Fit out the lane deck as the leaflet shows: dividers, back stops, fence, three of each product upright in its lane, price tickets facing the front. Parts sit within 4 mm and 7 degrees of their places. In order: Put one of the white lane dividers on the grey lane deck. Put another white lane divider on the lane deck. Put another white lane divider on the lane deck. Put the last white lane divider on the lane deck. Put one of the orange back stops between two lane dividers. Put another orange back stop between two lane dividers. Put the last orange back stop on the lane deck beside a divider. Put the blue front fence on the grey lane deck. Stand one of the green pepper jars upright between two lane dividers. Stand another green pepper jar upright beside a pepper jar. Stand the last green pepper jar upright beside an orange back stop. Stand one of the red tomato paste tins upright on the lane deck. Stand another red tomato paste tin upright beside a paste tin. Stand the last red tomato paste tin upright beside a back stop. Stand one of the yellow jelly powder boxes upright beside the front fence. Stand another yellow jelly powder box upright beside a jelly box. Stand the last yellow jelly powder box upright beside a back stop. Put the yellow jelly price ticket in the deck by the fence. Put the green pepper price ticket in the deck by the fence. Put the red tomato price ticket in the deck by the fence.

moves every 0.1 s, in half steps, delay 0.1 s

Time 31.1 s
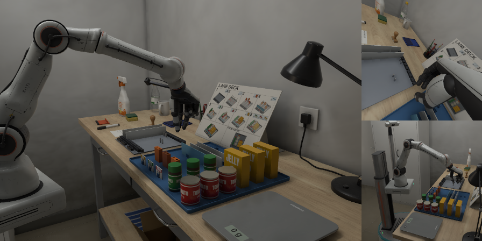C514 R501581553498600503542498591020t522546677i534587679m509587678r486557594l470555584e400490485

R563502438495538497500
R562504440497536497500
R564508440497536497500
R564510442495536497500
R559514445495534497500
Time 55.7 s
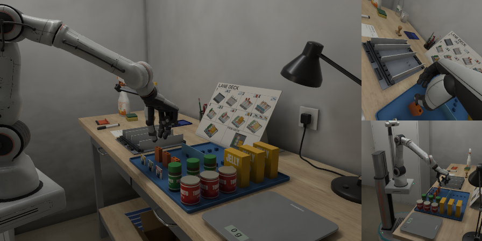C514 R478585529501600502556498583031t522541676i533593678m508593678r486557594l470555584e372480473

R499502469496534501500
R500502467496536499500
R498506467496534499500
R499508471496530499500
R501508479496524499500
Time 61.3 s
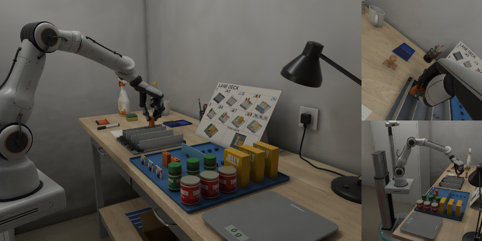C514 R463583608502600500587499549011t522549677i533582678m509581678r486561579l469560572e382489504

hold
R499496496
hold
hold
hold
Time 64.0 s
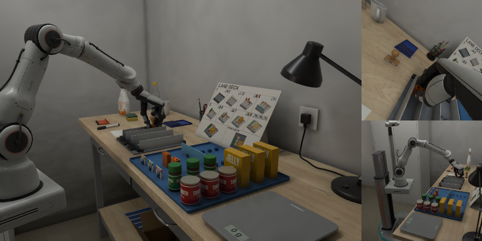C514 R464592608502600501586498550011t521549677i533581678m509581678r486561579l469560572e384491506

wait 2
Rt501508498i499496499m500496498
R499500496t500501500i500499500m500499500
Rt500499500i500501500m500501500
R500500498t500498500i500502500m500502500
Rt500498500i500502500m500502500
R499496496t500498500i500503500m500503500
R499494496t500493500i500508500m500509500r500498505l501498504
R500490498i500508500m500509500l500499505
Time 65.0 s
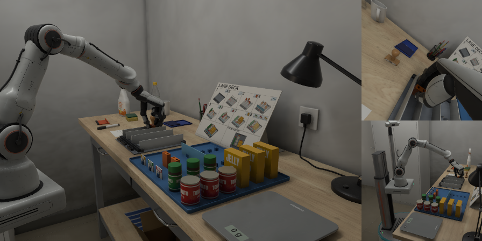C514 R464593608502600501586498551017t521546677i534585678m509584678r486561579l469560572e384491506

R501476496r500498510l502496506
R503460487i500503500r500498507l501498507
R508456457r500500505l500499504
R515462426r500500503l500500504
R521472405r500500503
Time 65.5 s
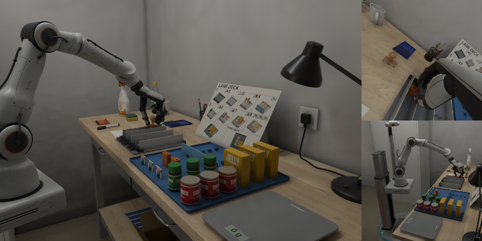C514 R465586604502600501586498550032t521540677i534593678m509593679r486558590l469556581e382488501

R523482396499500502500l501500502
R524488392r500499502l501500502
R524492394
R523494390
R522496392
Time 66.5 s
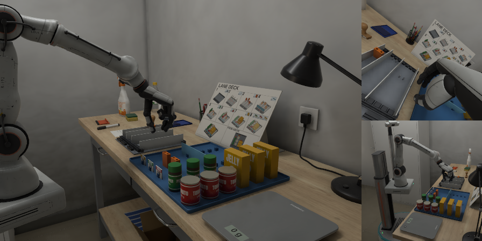C514 R477581547502600501586498551032t521540677i534593678m509593678r486557593l470556584e368480475

R524504392
R522504394
R523506396
R521512407
R517516418
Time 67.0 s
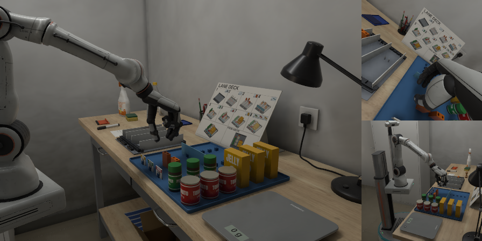C514 R484582517500600500586499551032t521540677i534593678m509593678r486557593l470556584e365480471

R511520442
R506520464
R502512483
R501504496
R500500500
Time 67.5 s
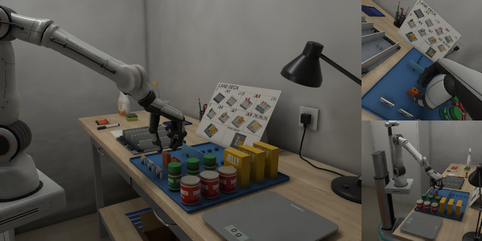C514 R487587503500600500586500551032t521540677i534593678m509593678r486557593l470556584e368480471

hold
hold
hold
hold
R499498502
hold
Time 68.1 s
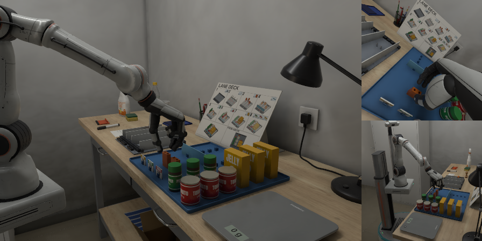C514 R487587503500600499586500551032t521540677i534593678m509593678r486557593l470556584e368480471

hold
hold
R498506499500502500500
R497512497500504500500
R498516499
R500516498
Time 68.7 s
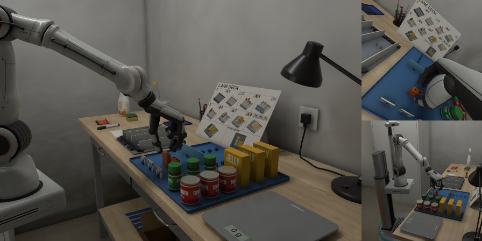C514 R487588503500600499587500549032t521540677i534593678m509593678r486557593l470556584e368480471

R500518500
R498518500
R498514500
R500508498
R500504498
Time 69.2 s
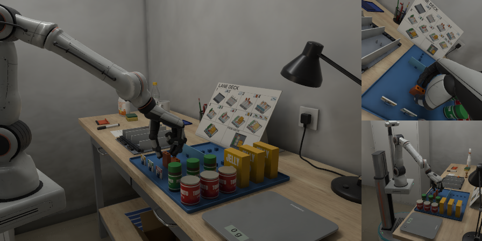C514 R487593503500600499587500549032t521540677i534593678m509593678r486557593l470556584e370480471

hold
hold
Rt500505500i500497500m500496500
Rt500507500i500494500m500494500
Rm500494500
Rt500506500i500494500m500494500
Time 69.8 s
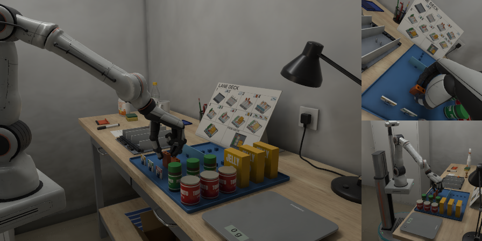C514 R487594503500600499587500549026t521543677i534591678m509590679r486557593l470556584e371480471

Rt500506500i500494500m500494500
Rt500506500i500494500m500494500
Rt500501499i500494499m500497499
Rt500506498i500498499m500497498
Rt501512496i499496498m500495497r500501497l500500497
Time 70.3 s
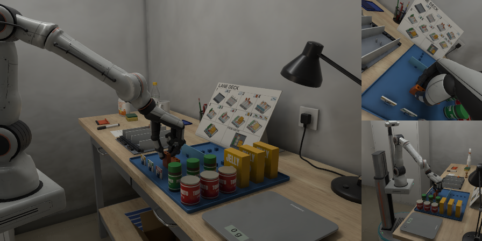C514 R487593503500600499587500549013t521549678i534583679m509583679r486557593l470556584e371480471

Rt502518495i499495498m500493497r500500496l501500496
R498496500i498493498r500500496
R498482500r500500496l501501496
R499462502r500500496
R499442515t501515495i499492497r500501496l501501497
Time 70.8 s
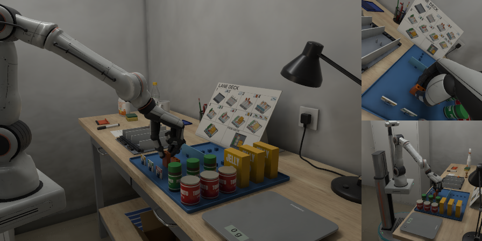C514 R487592503500600499587500549011t522551677i533583678m509583678r486557589l470556580e370480471

R497434531r500501496l500501497
R495438559
R493450582r499501496l500501497
R492464596
R493476600r499501497l500501497
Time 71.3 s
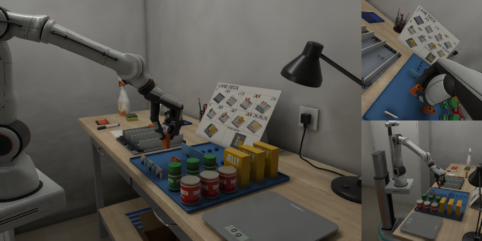C514 R486577515500600499587500549011t522551677i534583678m509583678r486558583l470558575e365480471

R493486602502500500500
R491490601m499492496r500502498
R491492599
R491496601
R492498603
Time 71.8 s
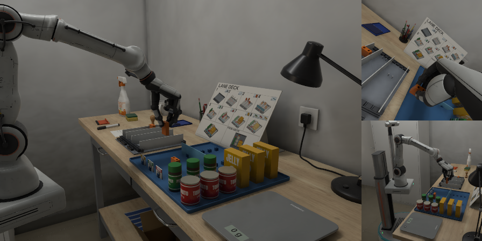C514 R484573543500600499587500549011t521550677i534583678m509582678r486560580l469559572e370480475

R493498600503500497500
R493498600
R491500599
R491500599
R491500601
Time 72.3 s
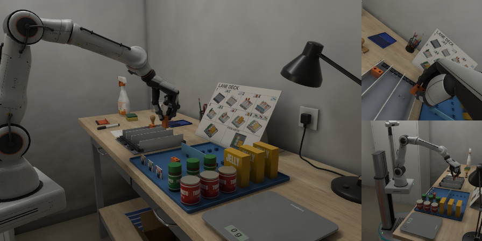C514 R482572572501600499587499549011t521550677i534583678m509582678r486560580l469559572e379483486

R492502596
R493510592504498499500
R495530567
R497548538
R497550513
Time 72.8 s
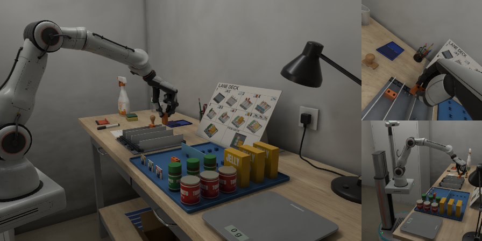C514 R480576597501600500587499549011t521550677i534583678m509582678r486560580l469559572e387489500

R500538500
R499522496
hold
hold
hold
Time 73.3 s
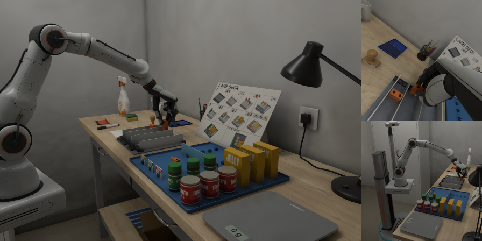C514 R480585599502600501587498549011t521550677i534583678m509582678r486560580l469559572e388491503

hold
hold
R501498496
R501498494
hold
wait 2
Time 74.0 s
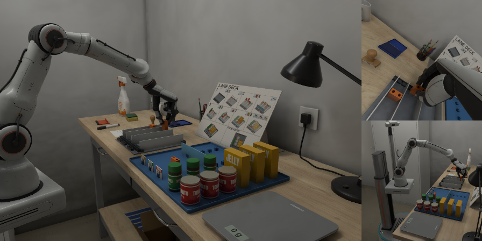C514 R480585599502600501587498549011t521550677i534583678m509582678r486560580l469559572e388491503

hold
R498500499500498500500
R498504499
R499508496
R499508496
R500508498
R500508498
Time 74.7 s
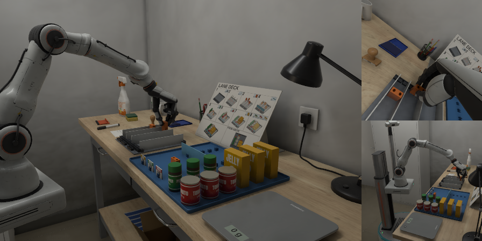C514 R480587599501600501586498550011t521550677i534583678m509582678r486560580l469559572e388491503

R500508498m500493497r499501499
R500506498
R500508498
R500508498
R500508498
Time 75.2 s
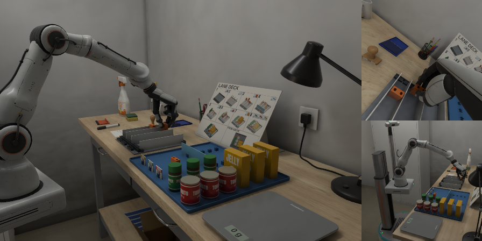C514 R480589599502600501586498550011t522550677i534583678m509583678r485561579l469559572e389491503

R499508496
R499508496
R500508498
R498506499
R498504499
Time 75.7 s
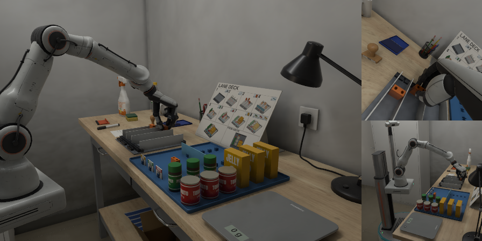C514 R480592599502600501586498550011t522550677i534583678m509583678r485561579l469559572e390492504

hold
R500502498
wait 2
R500500498t501508498i499496499m500496499
Rt500501500i500500501m500499500
Rt500499500i500501500m500501500
Rt500499500i500502500m500502500
R500498498t500498499i500502499m500503499
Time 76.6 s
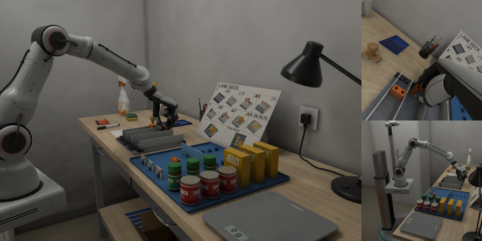C514 R480593599502600501586498550014t521548677i534584678m509584678r485561579l469559572e390492504

Rt500498500i500503500m500503500
R500494498t500492500i500508500m500508500r500500504l501498504
R500490498t500492500r500498505l500498504
R498476499t500494500r500497510l501497508
R498462492l501498506
